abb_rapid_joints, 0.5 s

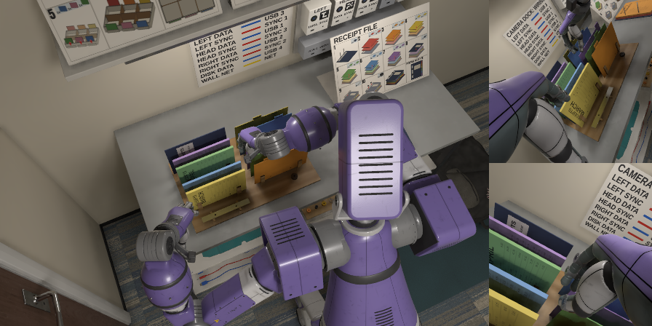R joints 123 1 -93 98 -125 79 -84, 479 183 209, 1 16 -99, 99 14 3, 13, tips 15 33 124, 24 61 126, 6 61 125, -10 41 66. L joints 4 56 83 126 107 -115 -14, 240 420 301, 0 0 -100, -86 51 0, 96, tips 15 12 123, 21 -106 124, 4 -106 125, -13 -107 122. Torso joints 405. Base. Camera -180 342 1432, 45 -10 -89, -29 -96 -4
T_ROB_R: MoveAbsJ [122.9,0.6,-92.8,97.7,-125.0,79.2,-83.5], vmax, fine, tool0;
T_ROB_R: g_MoveTo 13.0;
T_ROB_R: Set_thumb [15.4,33.2,124.2];
T_ROB_R: Set_index [23.8,61.3,125.6];
T_ROB_R: Set_middle [6.4,61.1,125.0];
T_ROB_R: Set_ring [-9.9,40.6,65.8];
T_ROB_L: MoveAbsJ [3.8,55.7,83.0,126.0,106.6,-114.7,-14.4], vmax, fine, tool0;
T_ROB_L: g_MoveTo 96.0;
T_ROB_L: Set_thumb [15.1,12.0,123.1];
T_ROB_L: Set_index [21.1,-105.7,124.2];
T_ROB_L: Set_middle [4.0,-106.2,125.3];
T_ROB_L: Set_ring [-12.5,-106.9,121.5];
Set_torso [405.0];
Set_base [0.0,0.0,0.0];

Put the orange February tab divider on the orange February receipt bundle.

T_ROB_R: MoveAbsJ [122.9,0.4,-92.8,97.4,-125.0,79.2,-83.6], vmax, fine, tool0;
T_ROB_R: g_MoveTo 13.2;
T_ROB_R: Set_thumb [15.9,33.6,124.2];
T_ROB_R: Set_index [23.8,61.5,125.6];
T_ROB_R: Set_middle [6.4,61.1,124.9];
T_ROB_R: Set_ring [-9.9,40.6,65.9];
T_ROB_L: MoveAbsJ [3.8,55.6,82.9,125.8,106.5,-114.7,-14.6], vmax, fine, tool0;
Set_base [9.1,-70.4,-0.2];
